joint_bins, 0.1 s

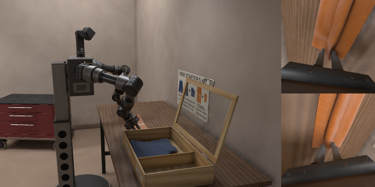R joints 82 41 -140 124 -17 -64 -160, 443 -275 34, 57 1 -82, 70 52 49, 22. L joints 80 16 -129 120 -68 -62 109, 453 180 35, 57 1 -82, -82 -2 -57, 22. Torso joints 803. Base. Camera 77 -2017 717, 21 95 -22, 98 -21 -1

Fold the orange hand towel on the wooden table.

128 128 133 129 110 133 142 51 129 129 128 130 130 133 126 51 128 128 128 128
